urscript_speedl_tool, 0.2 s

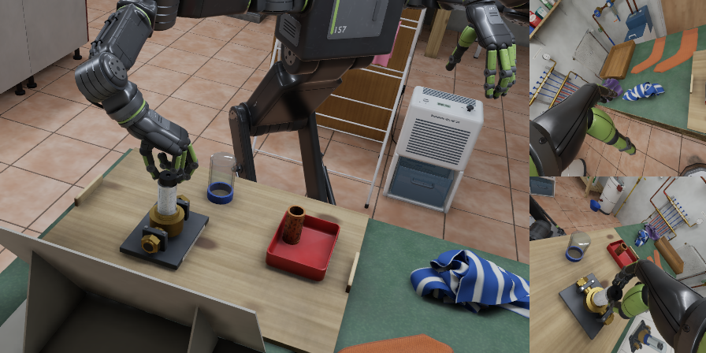R -106 609 843, 2 100 -1, 99 -1 11, 26, tips 15 28 123, 23 69 125, 6 69 125, -10 40 64, -21 39 58. L 455 414 990, 0 100 0, -43 0 90, 96, tips 15 12 123, 21 -106 124, 4 -106 125, -13 -107 122, -28 -104 102. Base. Camera 777, 7 57 82, 99 -12 0

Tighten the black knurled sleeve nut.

speedl(in_tool([0.000, 0.000, 0.000, -0.02, -0.01, 0.08]), a=5) # right
rq_move(227) # right
set_thumb([0.003, 0.023, -0.008]) # right
set_index([0.001, -0.025, -0.006]) # right
set_middle([0.000, -0.027, -0.007]) # right
set_ring([0.000, 0.000, -0.009]) # right
set_little([0.000, 0.005, -0.009]) # right
speedl(in_tool([0.000, 0.000, 0.000, 0.00, 0.00, 0.00]), a=5) # left
rq_move(0) # left
set_thumb([0.000, 0.000, 0.000]) # left
set_index([0.000, 0.000, 0.000]) # left
set_middle([0.000, 0.000, 0.000]) # left
set_ring([0.000, 0.000, 0.000]) # left
set_little([0.000, 0.000, 0.000]) # left
set_base([0.000, 0.000, 0.00])
